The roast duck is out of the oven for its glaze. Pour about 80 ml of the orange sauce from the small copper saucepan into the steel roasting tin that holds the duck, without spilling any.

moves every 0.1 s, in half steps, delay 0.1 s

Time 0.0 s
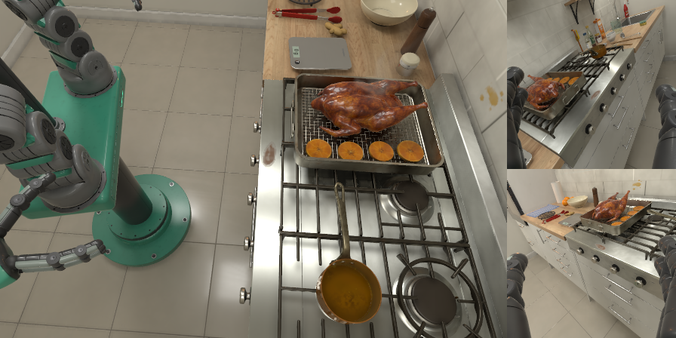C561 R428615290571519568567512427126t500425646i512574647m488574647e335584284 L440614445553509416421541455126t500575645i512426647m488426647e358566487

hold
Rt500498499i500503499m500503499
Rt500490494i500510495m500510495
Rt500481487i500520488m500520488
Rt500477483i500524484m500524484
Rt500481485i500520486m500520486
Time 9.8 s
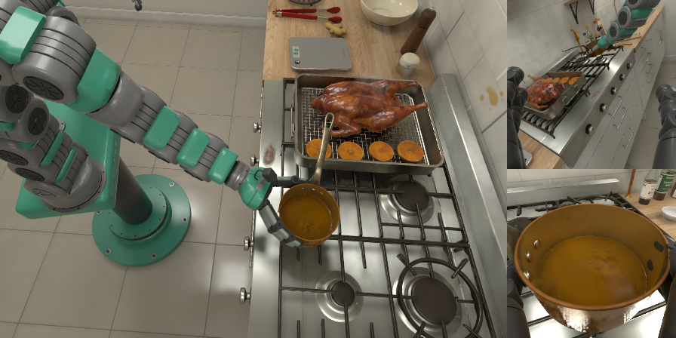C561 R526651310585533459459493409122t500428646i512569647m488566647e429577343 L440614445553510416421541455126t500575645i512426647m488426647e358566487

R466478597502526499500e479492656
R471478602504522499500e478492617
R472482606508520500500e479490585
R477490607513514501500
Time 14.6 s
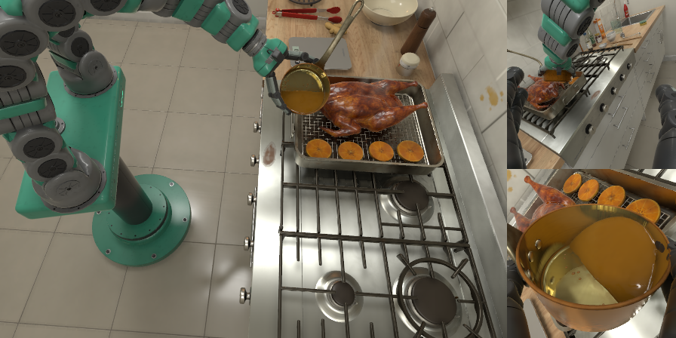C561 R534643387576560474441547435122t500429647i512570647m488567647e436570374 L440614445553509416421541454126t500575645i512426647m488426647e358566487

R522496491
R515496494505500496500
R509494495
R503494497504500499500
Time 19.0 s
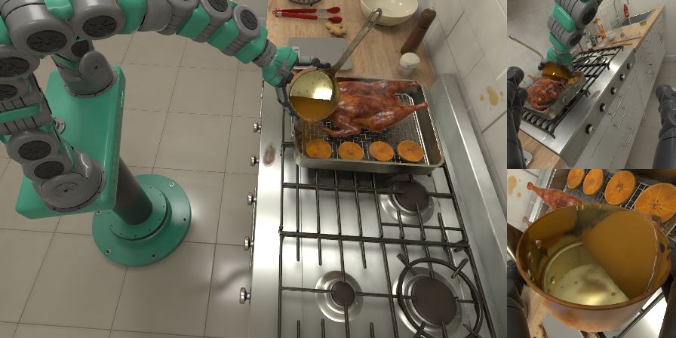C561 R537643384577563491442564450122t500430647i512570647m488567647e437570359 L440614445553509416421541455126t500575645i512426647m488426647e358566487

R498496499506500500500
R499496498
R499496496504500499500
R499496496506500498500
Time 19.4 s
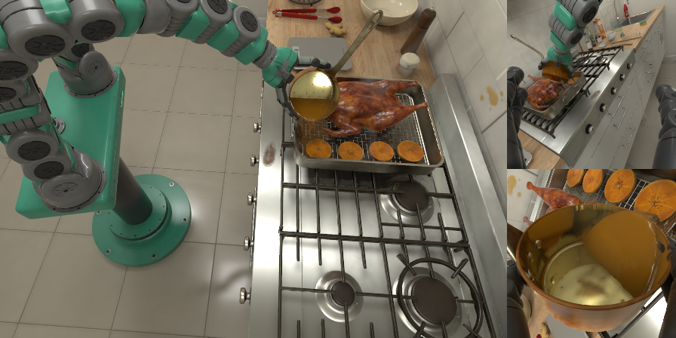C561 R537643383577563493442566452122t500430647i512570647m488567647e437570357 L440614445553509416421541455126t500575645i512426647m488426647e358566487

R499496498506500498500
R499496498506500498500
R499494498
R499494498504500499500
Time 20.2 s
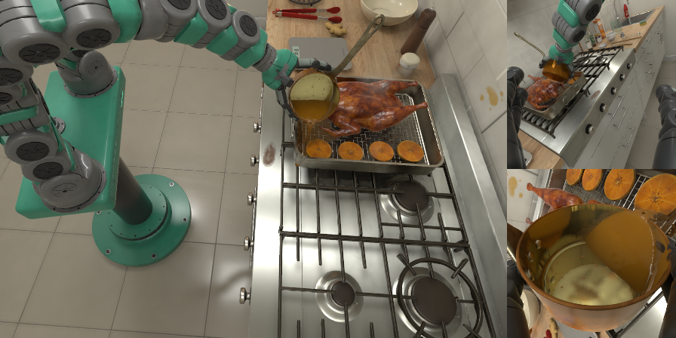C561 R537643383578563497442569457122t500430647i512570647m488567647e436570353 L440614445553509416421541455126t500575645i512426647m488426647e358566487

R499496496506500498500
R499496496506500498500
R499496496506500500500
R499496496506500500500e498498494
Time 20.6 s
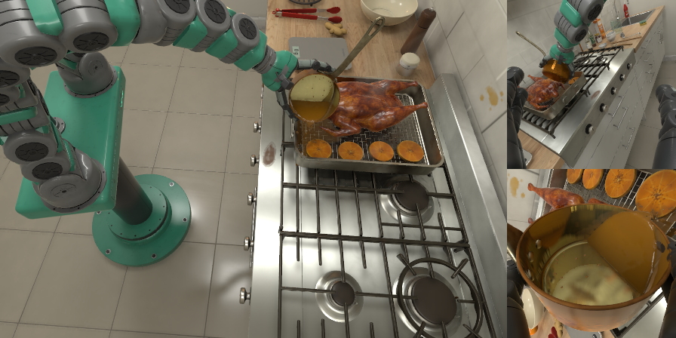C561 R537643382578563500442571460122t500430647i512570647m488567647e436570351 L440614445553509416421541455126t500575645i512426647m488426647e358566487

R499498496506500498500
R499498496506500498500
R499496498506500500500
hold
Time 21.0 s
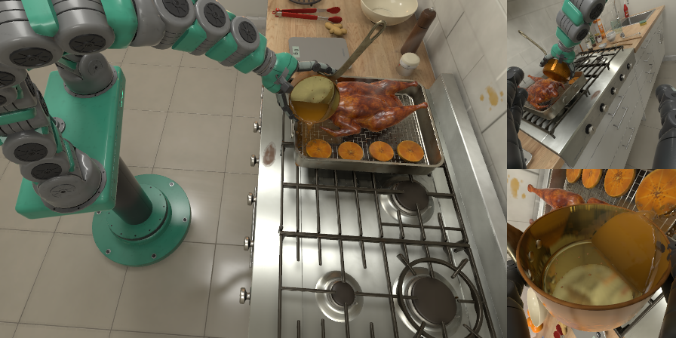C561 R537643381578563502442573463122t500430647i512570647m488567647e435570349 L440614445553509416421541455126t500575645i512426647m488426647e358566487

hold
hold
hold
hold
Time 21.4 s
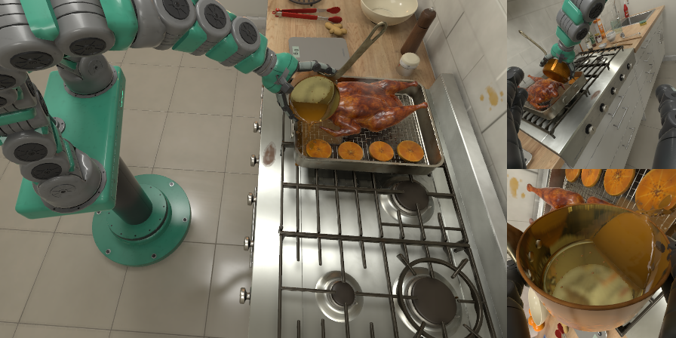C561 R537643382578563503442573463122t500430647i512570647m488567647e436570349 L440614445553509416421541455126t500575645i512426647m488426647e358566487

hold
hold
R499496502496500499500
R499496504489500499500
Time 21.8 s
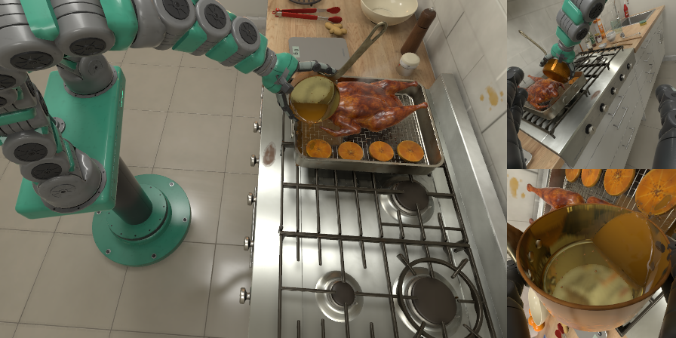C561 R537643382578563502442572462122t500430647i512570647m488567647e436570350 L440614445553509416421541455126t500575645i512426647m488426647e358566487

R498496509483500499500
R499498511477500500500
R499498513471500500500
R499500513469500501500
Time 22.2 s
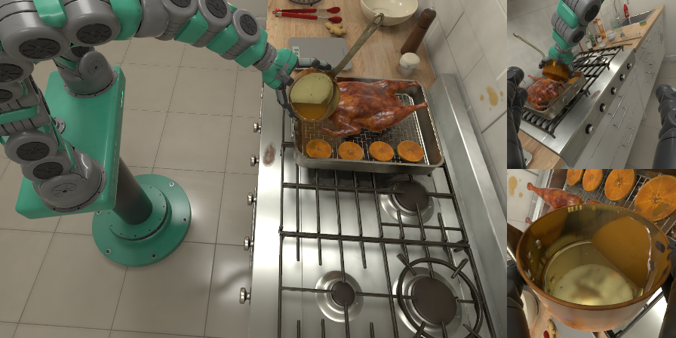C561 R537643383577563492442565451122t500430647i512570647m488567647e436570358 L440614445553509416421541455126t500575645i512426647m488426647e358566487

R499502513467500501500
R498504513467500501500
R497502511469502501500
R498500507471502500500
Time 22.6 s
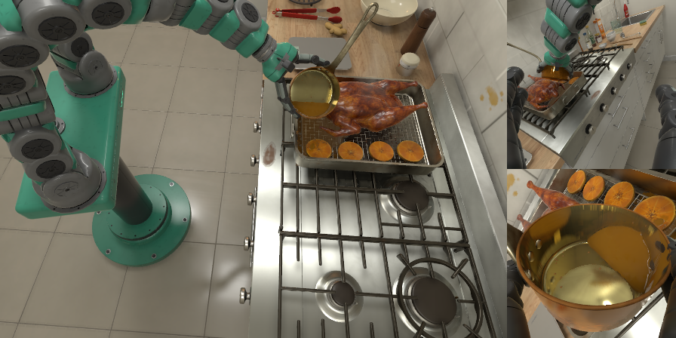C561 R537643385576561478441552438122t500430647i512570647m488567647e438571370 L440614445553509416421541455126t500575645i512426647m488426647e358566487

R500496506471500500500
R500494500471500500500
R500496479471498500500
R503498453470494498500
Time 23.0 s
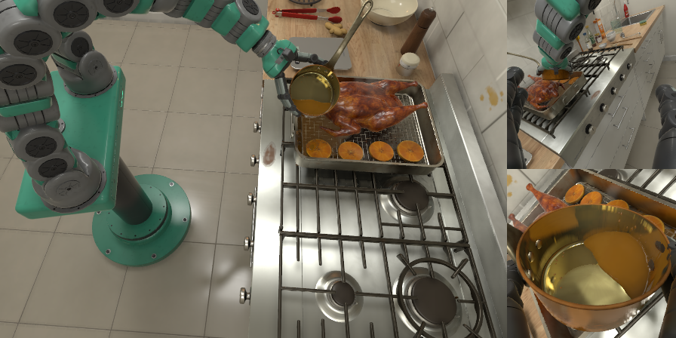C561 R538643384576555466441537428122t500430647i512570647m488567647e438572378 L440614445553509416421541455126t500575645i512426647m488426647e358566487

R505500424474490497500
R505502409479490498500e488496460
R505504401484490501500e489496453
R506498398485490498500e488494451
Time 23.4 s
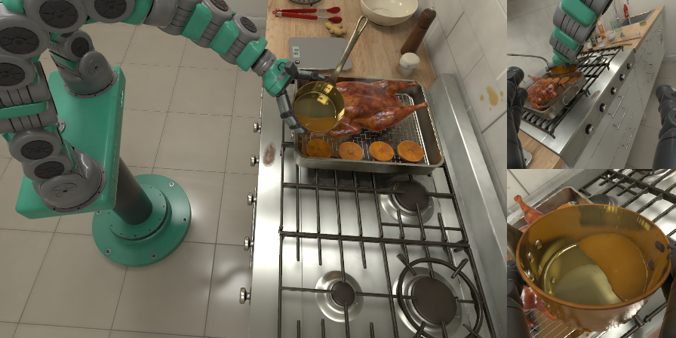C561 R539643366579548463447525419122t500430647i512570647m488567647e437572371 L440614445553509416421541455126t500575645i512426647m488426647e358566487

R504500399487488498500e487496449
R504500399485488498500e490498451
R504502399485488500500e496502449
R504506399485490500500
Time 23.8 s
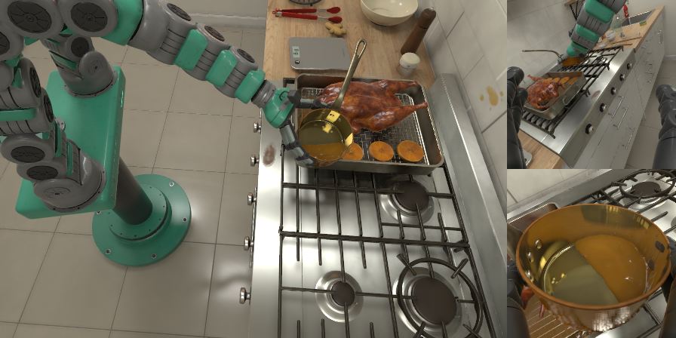C561 R540644345583544466456515412122t500429647i512570647m488567647e434572361 L440614445553509416421541455126t500575645i512426647m488426647e358566487

R505502396487490498500
R504506399487488499500
R505510401489486499500
R505514401491484496500
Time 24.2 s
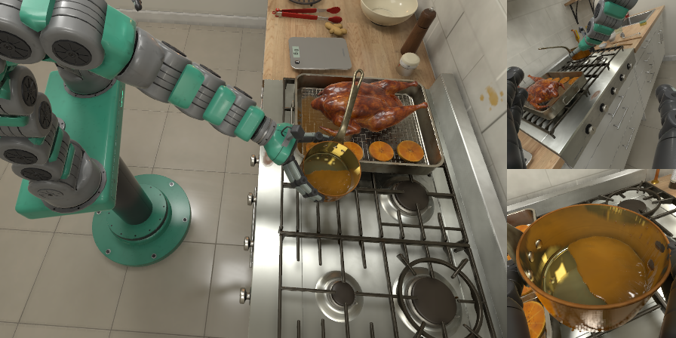C561 R541646324586540469464507407122t500429647i512570647m488567647e435575340 L440614445553509416421541455126t500575645i512426647m488426647e358566487

R505516401493482496500
R505516401493482496500
R506516398493482496500
R507518400493482496500
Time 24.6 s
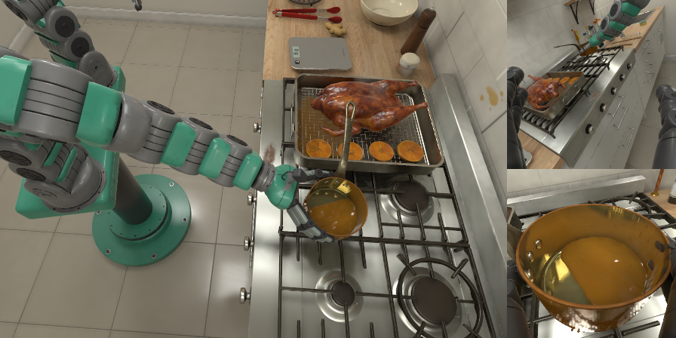C561 R542650303591537479476502403122t500429647i512570647m488567647e431584309 L440614445553509416421541454126t500575645i512426647m488426647e358566487

R505518401493482496500
R503516403494482495500
R505516409494484495500
R507520415494486495500
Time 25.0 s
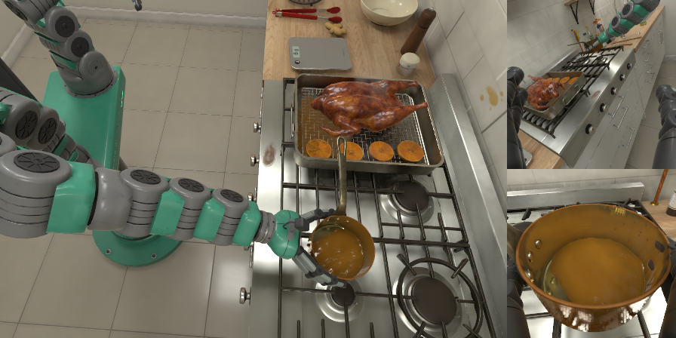C561 R544654283594533489489497401122t500429647i512570647m488567647e424599284 L440614445553509416421541454126t500575645i512426647m488426647e358566487

R512530432495490497500e486574444
R515534446495492497500e500566465
R518538470e514548483
R520536482e526530495
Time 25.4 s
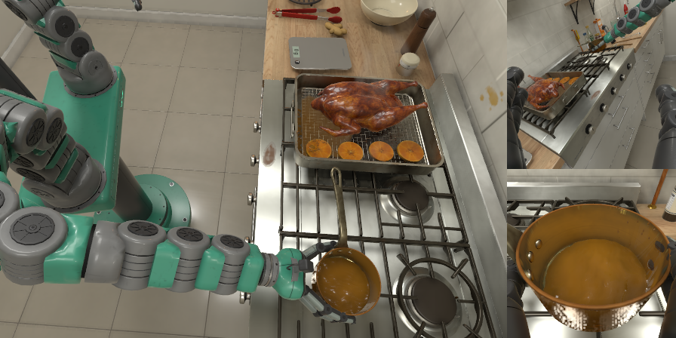C561 R546662271595532494496494400122t500429647i512570647m488567647e422614275 L440614445553509416421541455126t500575645i512426647m488426647e358566487

R519530494500500500500e530512502
R516526497e528504502
R510518499e523498502
R508512500e517496501
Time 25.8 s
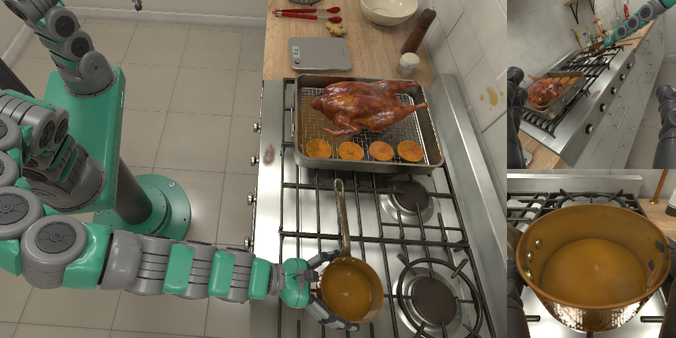C561 R550668270594532494496494400122t500429647i512570647m488567647e427616275 L440614445553509416421541454126t500575645i512426647m488426647e358566487

Re509496502
hold
hold
hold
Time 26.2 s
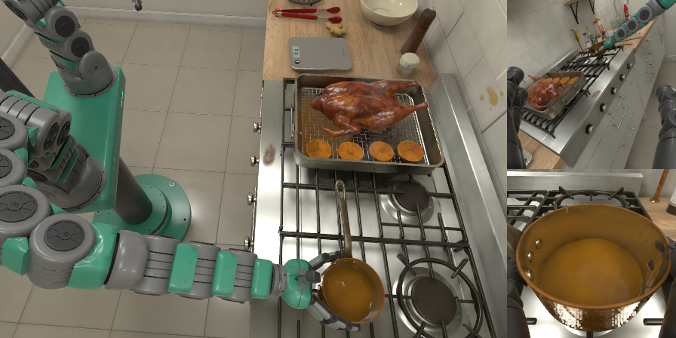C561 R550669270594532494496494400122t500429647i512570647m488567647e429616275 L440614445553509416421541455126t500575645i512426647m488426647e358566487

hold
hold
hold
hold
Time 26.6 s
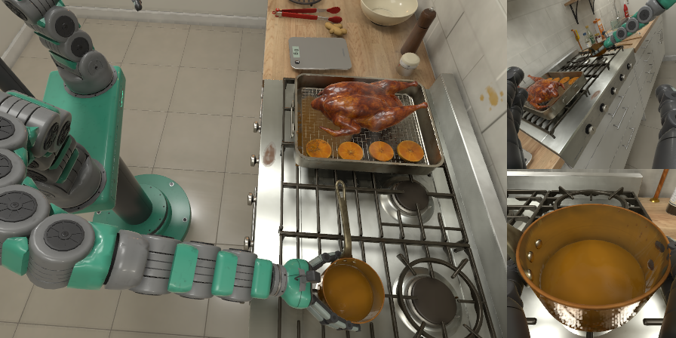C561 R550669270594532494496494400122t500429647i512570647m488567647e429616275 L440614445553509416421541455126t500575645i512426647m488426647e358566487

hold
R498502501e504498499
R498506501e508496498
R498510501e510494499
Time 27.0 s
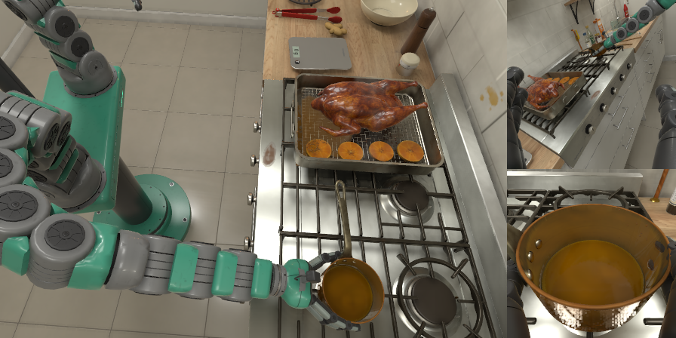C561 R550669270594532494496494400122t500429647i512570647m488567647e429616275 L440614445553509416421541455126t500575645i512426647m488426647e358566487

R501510502e510494499
R500508500e510494499
R498508501e510494499
R499508502e510494499
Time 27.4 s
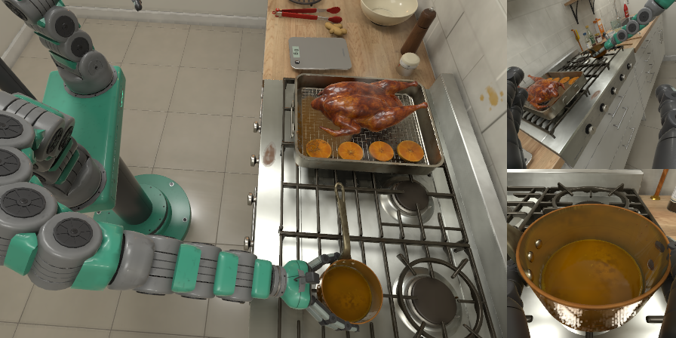C561 R550672270595532494496494400122t500429647i512570647m488567647e432614275 L440614445553509416421541455126t500575645i512426647m488426647e358566487

R499508502e511494501
R500498500e498502501
hold
R501498502
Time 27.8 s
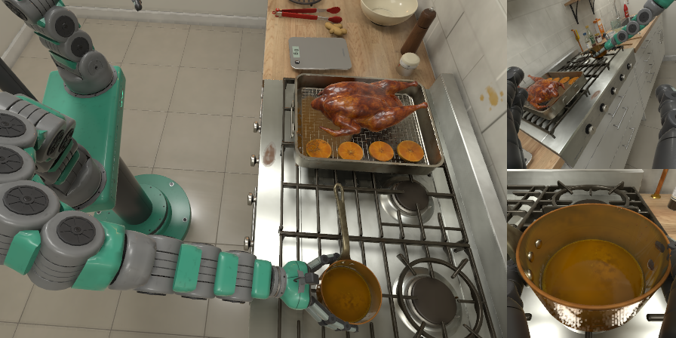C561 R550672270594532494496494400122t500429647i512570647m488567647e432614275 L440614445553509416421541455126t500575645i512426647m488426647e358566487

hold
R499498502
hold
hold
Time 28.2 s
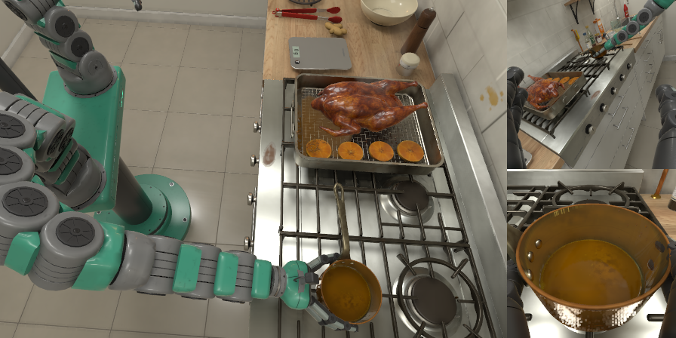C561 R550672270595532494496494400122t500429647i512570647m488567647e432614275 L440614445553509416421541455126t500575645i512426647m488426647e358566487

hold
hold
hold
R501500502t500520504i500484504m500484503
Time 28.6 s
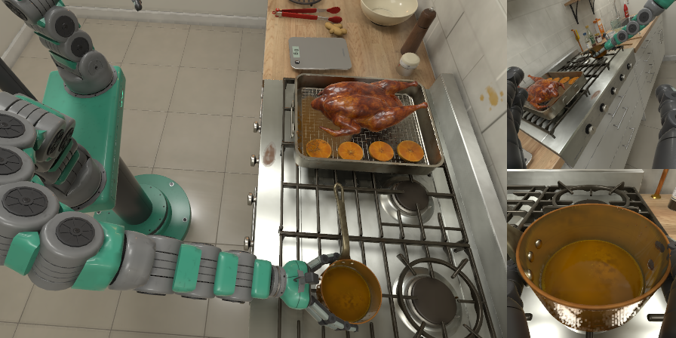C561 R550672270595532494496494400122t500429647i512570647m488567647e432614275 L440614445553509416421541455126t500575645i512426647m488426647e358566487

Rt500502501i500498501m500498501
Rt500499500i500501500m500501500
Rt500499500i500501500m500501500
Rt500499500i500501500m500502500
